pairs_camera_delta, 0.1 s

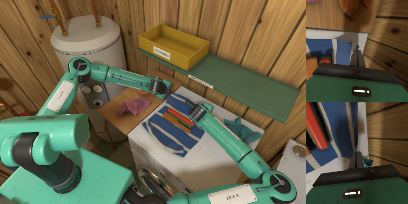R 306 70 979, 46 9 88, 45 -88 -15, 2. L 109 -63 1101, 46 9 88, 46 -88 -15, 2. Base. Camera 899, -3 -66 -75

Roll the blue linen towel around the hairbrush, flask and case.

R: position x=-14 y=+8 z=-15 rotation rx=+0.6 ry=+0.8 rz=-0.1 grip=-2 | L: position x=-14 y=+8 z=-15 rotation rx=+0.6 ry=+0.5 rz=-0.4 grip=-2 | base forward=+0 left=+0 turn_left=+0.0
